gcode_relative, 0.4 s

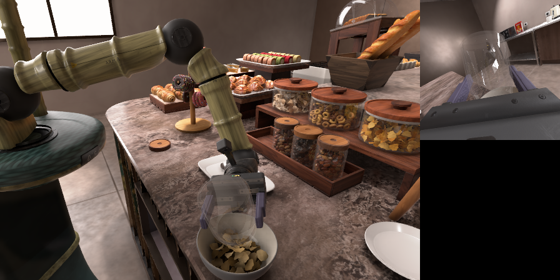R 567 -72 136, 7 -100 6, -98 -8 -18, 82. Camera 630 -408 438, -26 87 -41, 96 27 -1

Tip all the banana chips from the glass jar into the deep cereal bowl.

G91 G1 X-1.7 Y29.2 Z15.6 A4.9 B-8.4 C4.2 S60.2
